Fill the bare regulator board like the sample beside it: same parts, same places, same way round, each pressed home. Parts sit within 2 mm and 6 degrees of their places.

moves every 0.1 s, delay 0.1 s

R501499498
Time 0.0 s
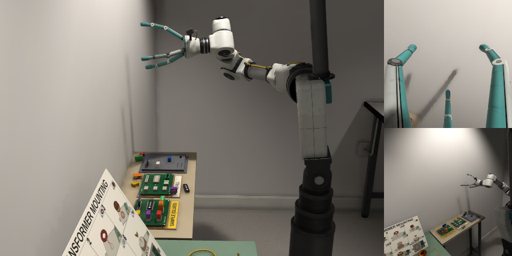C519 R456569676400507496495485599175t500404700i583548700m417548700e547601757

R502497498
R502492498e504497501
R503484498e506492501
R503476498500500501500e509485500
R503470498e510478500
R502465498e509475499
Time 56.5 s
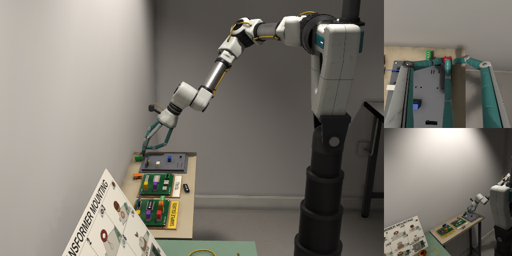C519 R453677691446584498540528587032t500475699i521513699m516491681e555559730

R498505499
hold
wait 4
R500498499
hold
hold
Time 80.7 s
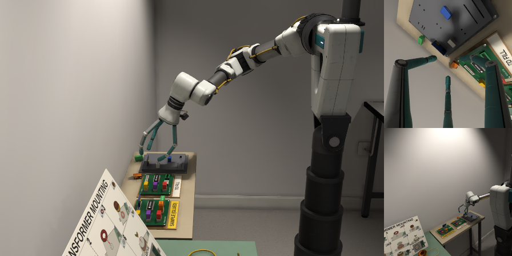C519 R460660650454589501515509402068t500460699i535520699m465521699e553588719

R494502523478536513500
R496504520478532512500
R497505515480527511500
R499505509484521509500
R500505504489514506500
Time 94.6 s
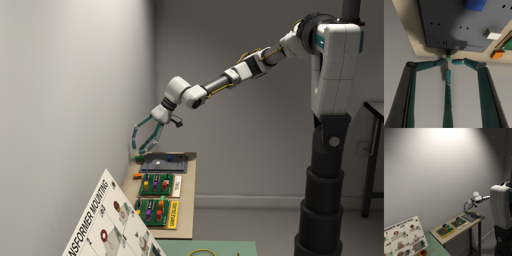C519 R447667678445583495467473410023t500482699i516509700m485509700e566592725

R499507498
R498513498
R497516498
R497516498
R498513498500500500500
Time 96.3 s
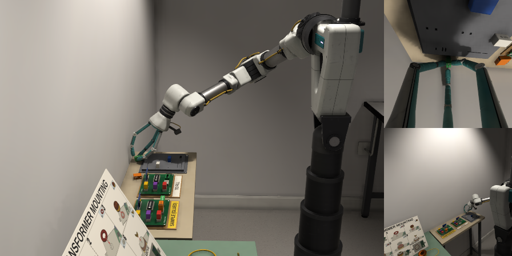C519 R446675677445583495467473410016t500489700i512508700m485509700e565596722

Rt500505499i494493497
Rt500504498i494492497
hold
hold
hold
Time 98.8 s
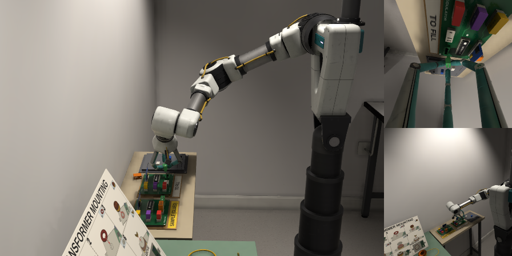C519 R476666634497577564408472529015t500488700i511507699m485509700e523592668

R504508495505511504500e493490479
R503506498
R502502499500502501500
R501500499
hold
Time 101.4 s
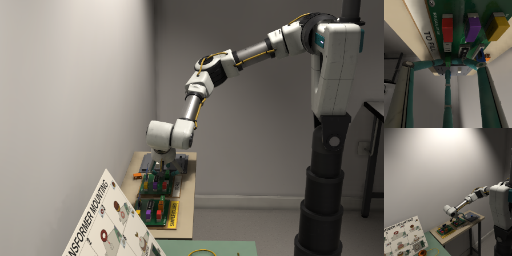C519 R478671632504573569415466541028t500477698i517509700m483510700e518585657

hold
hold
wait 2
R501498498497500500500
R501497498494500500500e497490511
R500495496487500501500e494477524
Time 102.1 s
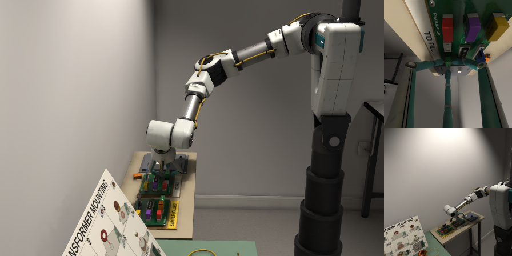C519 R478671632504574568415466541027t500480700i517510700m483510700e518585657

R500493495481500501500e493467534
R501493494477500501500e497470542
R501493493476500501500
R501495493480500500500
R500497493485500500500
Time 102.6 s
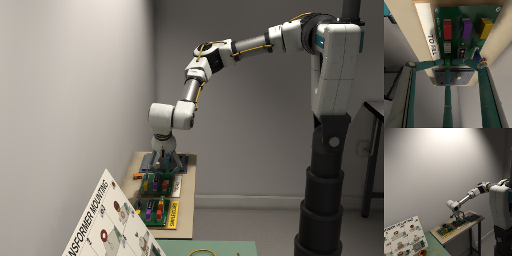C519 R477670629502588547416476548027t500480700i517510700m483510700e516575670

R501502495
R501506496
R501510498
R501511498
R501512498m501501501
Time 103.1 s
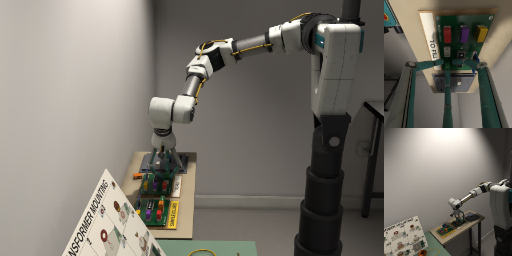C519 R477671627502592538416481550028t500480700i517510700m481510699e518575676

R501513499m504500501
R501513500m508499502
R502511501m513497502
R502506502m513499502
R502500503m514500502
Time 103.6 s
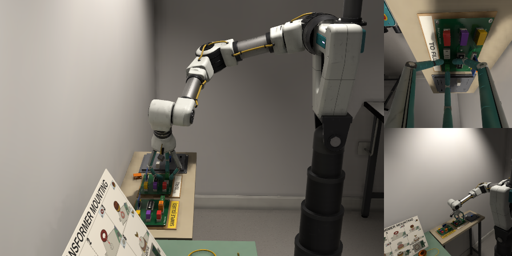C519 R477672626502592540416480550030t500480700i517510700m478511700e518576674

R502495504m517499500
R501491503m518498498
R501492502m517497495
Rm509498495
Rm494499498
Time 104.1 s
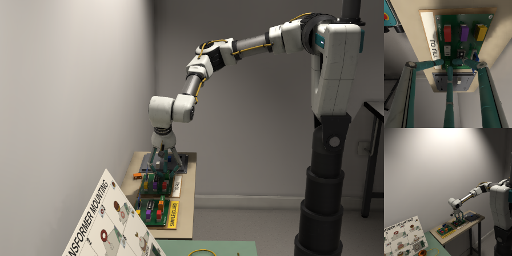C519 R477670628502592538416481550020t500480700i517510700m497509698e518575676

Rm487501502
Rm488501503
hold
R501497499500501501500t500498500i502501500m496502501
R501491499499502502500t500493500i506503500m492504500e499493504
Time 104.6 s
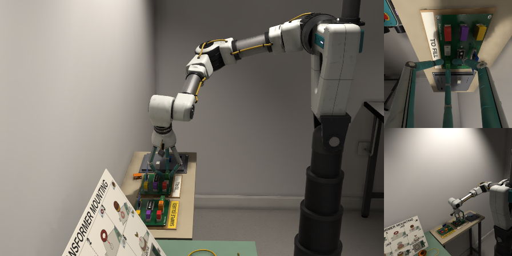C519 R477669627502593538416481551026t500480700i517510700m484509700e518574677

R500484500498505504500t500493500i506504500m493504500
R497474503495512509500
R493467506491520515500
R487467511487528521500
R482473514484532523500
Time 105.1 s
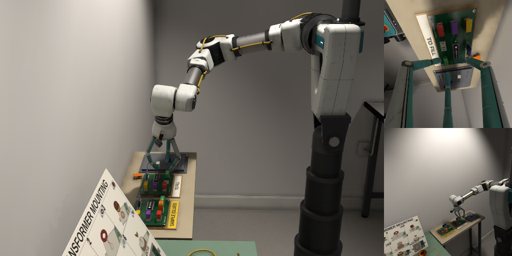C519 R475662628497595532426476563042t500473700i523514700m476514700e519571682

R479482516481535524500
R476490517479536523500e527508545
R475498518477536522500
R475505518476536520500
R476513517475535518500
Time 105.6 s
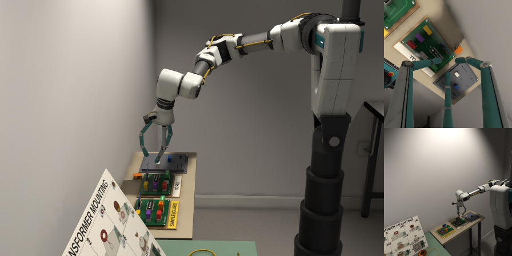C519 R465657633477596513472481594042t500473700i523514700m476514700e528572700

R477520516473534517500
R481526514474532515500e542544525
R485528511476528512500e546556516
R491526508481521509500e543559506
R495521506486515506500e537551500
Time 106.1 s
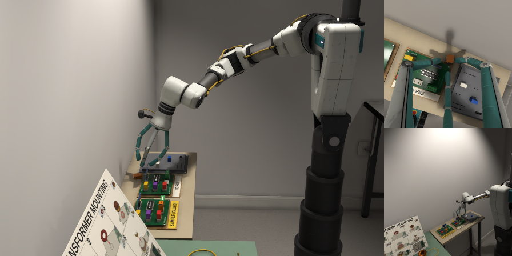C519 R456665638460591494516513598042t500473700i523514700m476514700e542586710

R499513503492509504500e525534498
R500507501
hold
hold
hold
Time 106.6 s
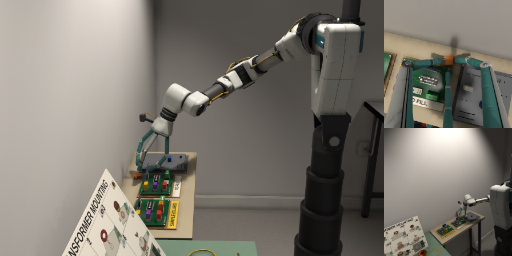C519 R454670639455589490526523594042t500473700i523514700m476514700e552599710

hold
Rm510494500
Rm522488493
Rm521488492
Rm521488491
Rm519489489
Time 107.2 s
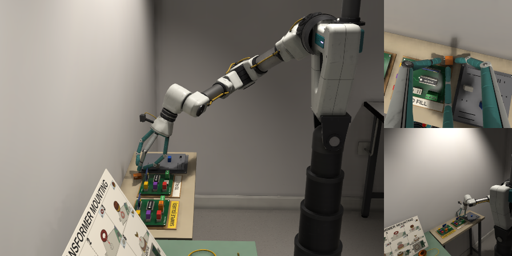C519 R454670639455589490526523594027t500473700i523514700m496503694e552600710

Rm515491490
Rm508495493
hold
hold
R500502499
R498506499e504509496
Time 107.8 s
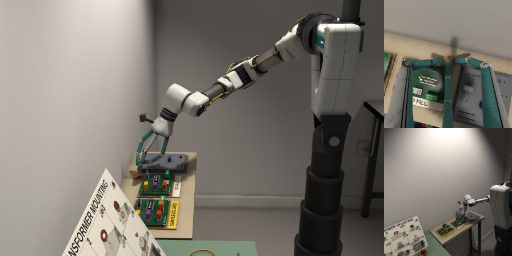C519 R454670639455589490526523594036t500473700i523514700m516491681e552600710

R496512498500499501500e506516491
R495515497e508522487
R494518497e509524485
R494518497500499501500e509524484
R495516498e508521485
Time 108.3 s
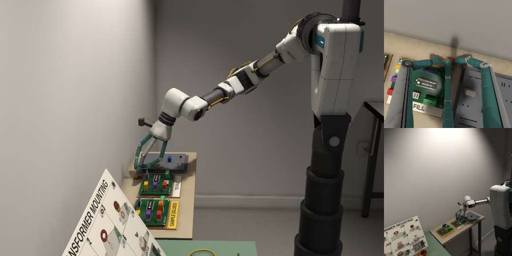C519 R453674639455588490525524594036t500473700i523514700m516491681e554605706

R496513498e507517488
R498508499e505511492
hold
hold
hold
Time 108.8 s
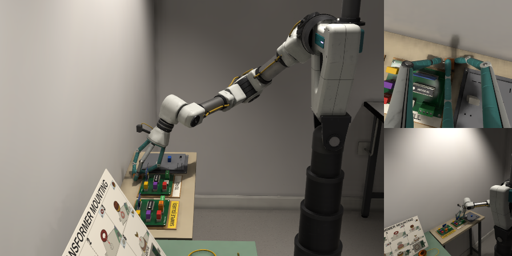C519 R451680638454588489524524594036t500473700i523514700m516491681e556612702

R501498499
Re502504497
hold
hold
hold
hold
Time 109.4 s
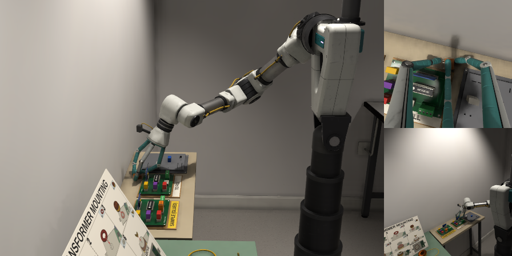C519 R451679638454588489524524594036t500473700i523514700m516491681e557613701

hold
hold
Rt500505500i496497500
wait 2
Rt500502500i497498499
Rt500503499i496497498
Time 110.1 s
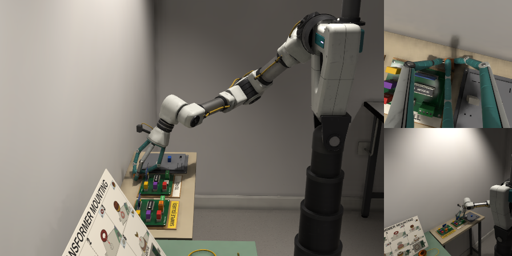C519 R451679638454588489524524594031t500477700i521512700m516491681e557613701

Rt500504499i495496498
Rt500505498i495495497
Ri495494498
Ri495493498
hold
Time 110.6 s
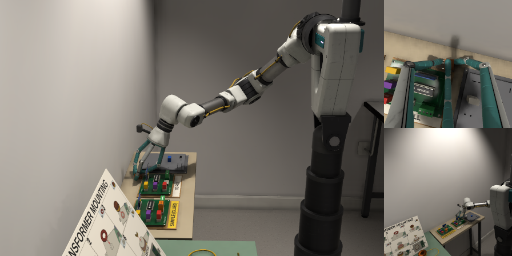C519 R451680638454588489524524594029t500478699i519512699m516491681e557613701

hold
R501492499e501502499
R502485499e502503498
R507474497e506508496
R513465495e511514493
R524455489e517522486
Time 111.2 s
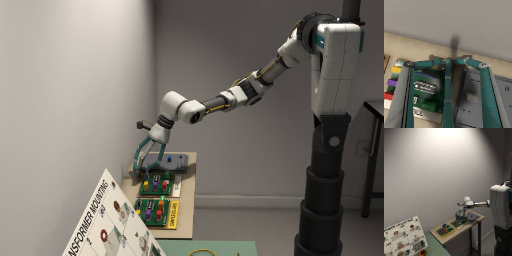C519 R452675638454588489524524594029t500478699i519512699m516491681e558614700

R535449484e521529478
R545448476e523534469
R551453471e520529470
R555461465e515523474
R557469459e511517477
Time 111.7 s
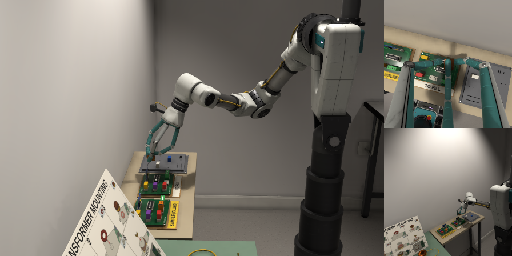C519 R466657630454588489524524594029t500478699i519512699m516491681e565625692

R558481453501501499500e514521467
R557492448e524530449
R553507446e538537434
R547521446500501500500e552538427
R539537450e562533429
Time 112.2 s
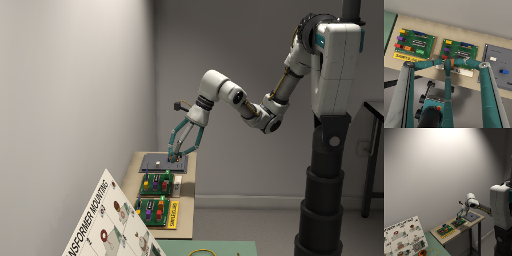C519 R487652611454588489524524594029t500478699i519512699m516491681e573635676

R530549456e566525435
R520555466501501500500e560516450
R512554476
R507544486
R503532493
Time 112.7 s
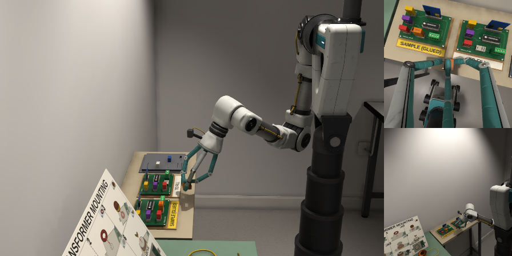C519 R497671597454588490526523594029t500478699i519512699m516491681e595644652

R502519497
hold
R501503499
hold
hold
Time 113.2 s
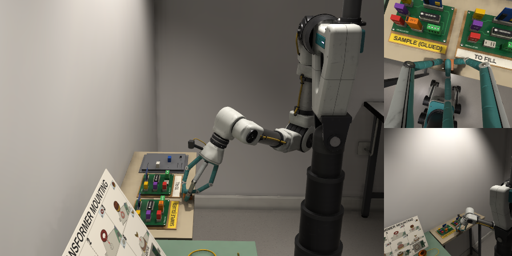C519 R497678596454588490526524594029t500478699i519512699m516491681e600645652

R500500499500499500500
R500501499500498500500
R500502499500497501500
R500502499501496501500
R501501499
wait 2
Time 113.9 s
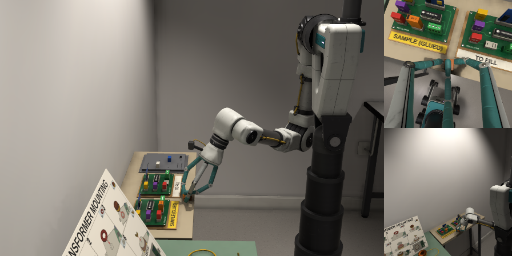C519 R497679596454588489522523595029t500478699i519512699m516491681e600645653

R501499499500500500500
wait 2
Rt500492500i511506500
Rt500488500i514508500
Rt500486500i513509499
Rt500498500i502501500
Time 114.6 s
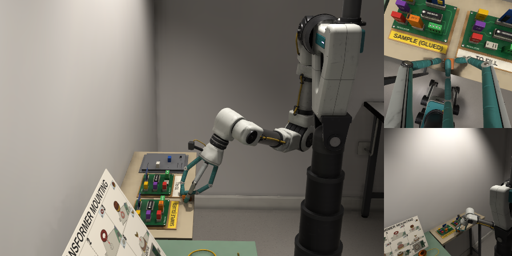C519 R497679596454588489522523595041t500470699i527516699m516491681e599645653

Rt500505501i495496501
Rt500506500i493495501
Rt500503500
hold
hold
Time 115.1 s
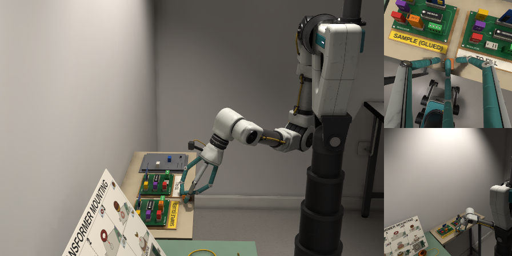C519 R497679596454588489522523595038t500471699i525515699m516491681e599645653

R501496499
R501492500
R502485500
R504480500e495500500
R506478500
R506479500
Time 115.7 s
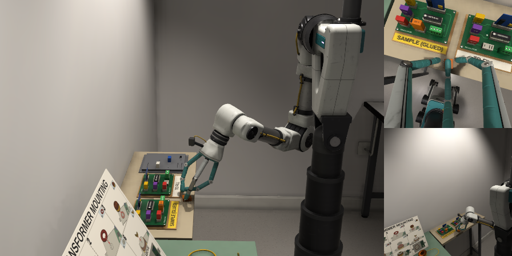C519 R497675596454588489522523595038t500471699i525515699m516491681e599645653

R505485500
hold
hold
hold
hold
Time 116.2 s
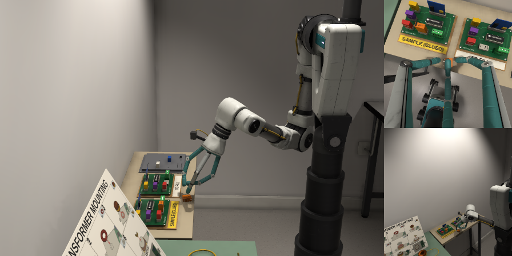C519 R499670596454588489522523595038t500471699i525515699m516491681e598645652

R500496500500496499500t500502500i499499500m464521517
R499494501501490497500m460523518
R497492504502480495500i499499500m469518512
R495492506502471493500e468493529
R493494510501462493500e463489539
R492495512500457493500e460485545
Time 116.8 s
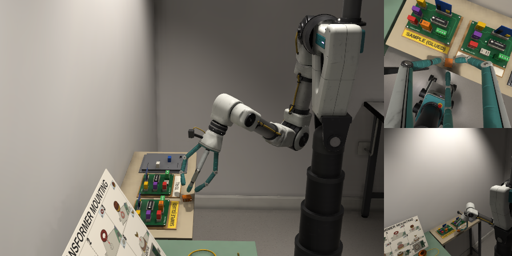C519 R498669597460590483506521598042t500473699i524514699m477513699e593644656

R491496514498454495500e462482547
R490498514496453496500
R490499514493453498500
R489500514490453500500
R490502514487454502500
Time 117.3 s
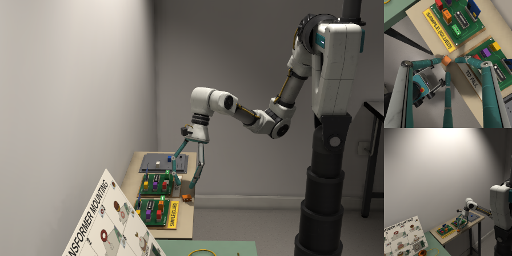C519 R496669601483592464451524584042t500473699i524514699m477513699e578637674

R490503513485455503500
R492504511485459505500
R493504508485464506500
R496504505487472505500
R497503503490481504500
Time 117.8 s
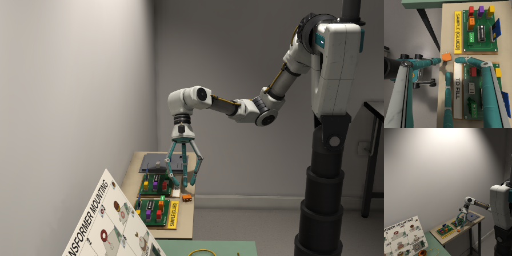C519 R494670605507583445413532537042t500473699i524514699m477513699e569630685

R499502501494489502500
hold
hold
hold
hold
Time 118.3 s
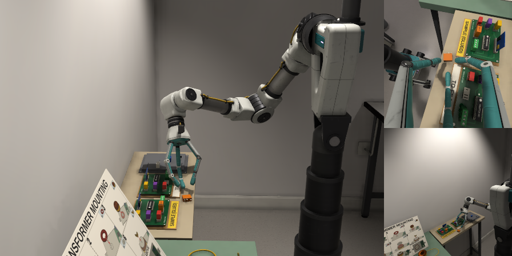C519 R493671605514578439407531519042t500473699i524514699m477513699e566628686

hold
hold
hold
R501500500
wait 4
Rm515491498
Rm521488493
Rm521488492
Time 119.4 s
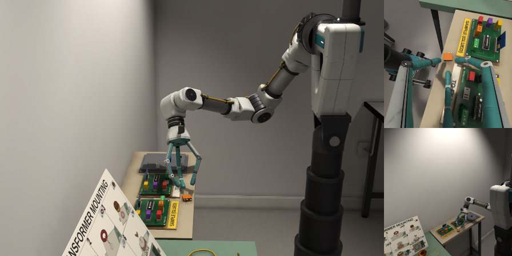C519 R493671605514578440407531519035t500473699i524514699m485508698e566628686

Rm520488490
Rm519489489
Rm514492490
hold
Rm502499498
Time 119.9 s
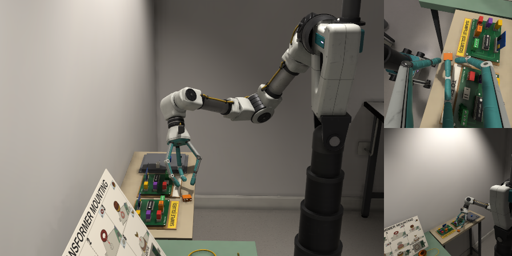C519 R493671605514578440407531519035t500473699i524514699m515491682e566628686

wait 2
R502502497
R502506495
R503511492
R503515490
R504517489
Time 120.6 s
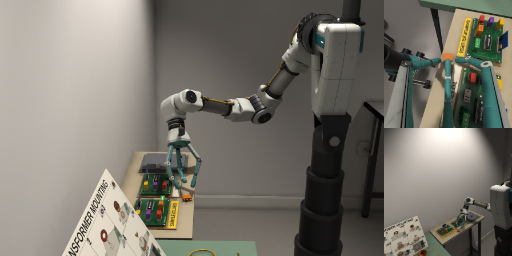C519 R494673604514578440407531519036t500473699i524514699m516491681e567628686

R504517489501500501500
R503515490
R503512492
hold
hold
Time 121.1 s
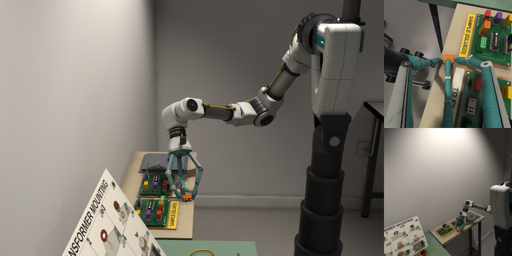C519 R495679600514579440407531519036t500473699i524514699m516491681e568630683

hold
hold
Rt500507500i495497500
hold
hold
Rt500503500i497499500
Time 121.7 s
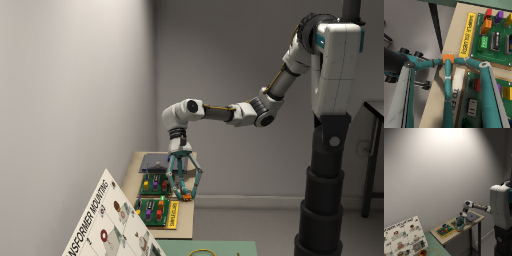C519 R495680600514579440407530519030t500479700i520512700m516491681e568630683

Rt500505500i496498500
Rt500506500i495497500
Rt500506499i494495499
Rt500506498i493494498
R500500499i493493496
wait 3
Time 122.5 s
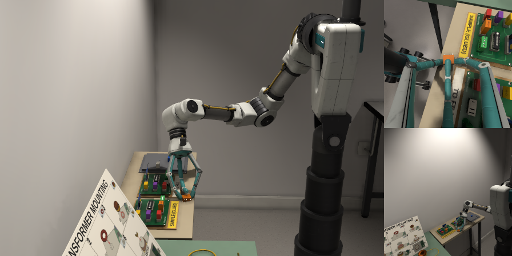C519 R495680600514579440407530519028t500480700i519512699m516491681e568630683

R501494499
R501488499500499501500
R501485499499495506500
R502485499497490512500
R502488498496483521500
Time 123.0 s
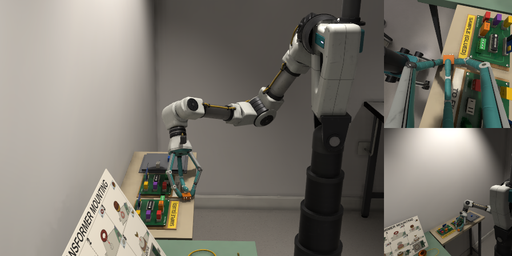C519 R495678600513579440406529518028t500480700i519513699m516491681e568630683

R503490497495477528500
R504491497495473532500
R504492496496471535500
R504493496497471536500
R504494496498471536500
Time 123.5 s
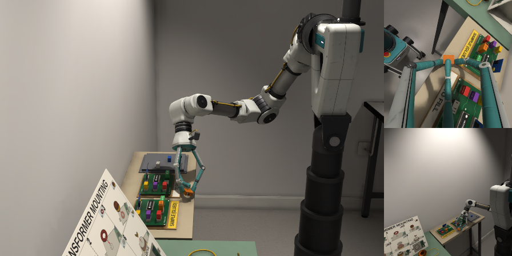C519 R495674600503579438401495488028t500480700i519513699m516491681e572629689

R505494496499471536500
R504494495499472537500
R504494495500472537500
R504495495502472537500
R503495496503472537500
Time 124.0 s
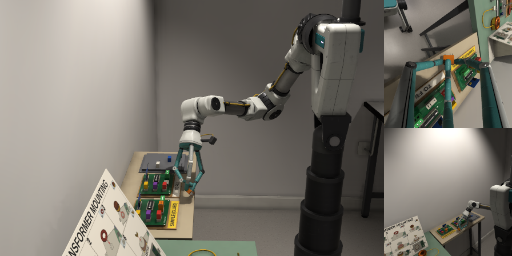C519 R495672598489576436427450454028t500480700i519513699m516491681e578628696

R504495495504473538500
R504496495505473538500
R505496495507474538500
R504496495508474538500
R504497495509475538500
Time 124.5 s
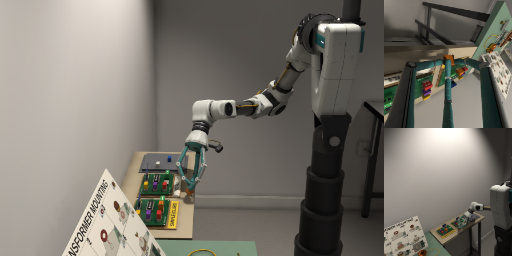C519 R495670596476571434481430432028t500480700i519513699m516491681e583625703

R504498496509475538500
R504499496510476538500
R503500497510478535500
R503502497510482531500
R502504498507487523500e509499505
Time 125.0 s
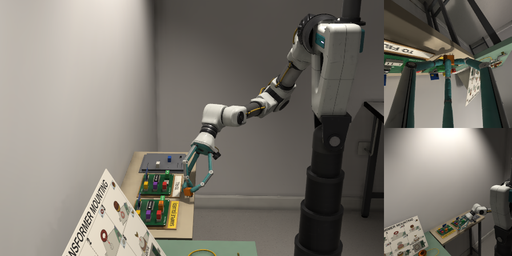C519 R495669595464564433538445426028t500480700i519513699m516491681e586622708

R502507498505492515500e508501502
Re505501501
hold
hold
hold
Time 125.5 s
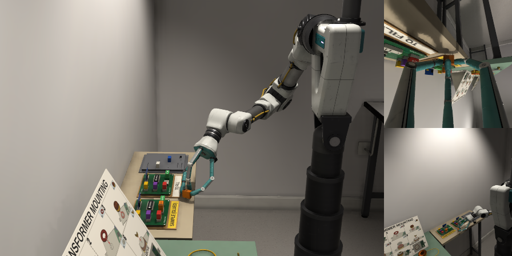C519 R495671595458561433558460428028t500480700i519513699m516491681e589622709

hold
R501501499500499500500
R500502499501499501500
R500503500
R500503499501499502500
R500502499
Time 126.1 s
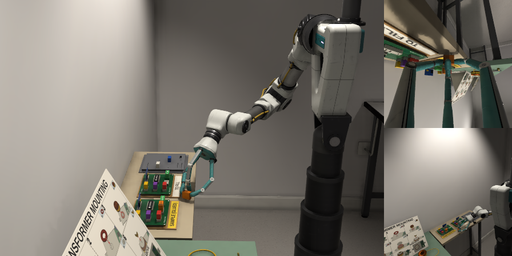C519 R495672595458561433558461429028t500480700i519513699m516491681e588622709

hold
hold
hold
Rt500485500i507504500
Rt500487499i511506500
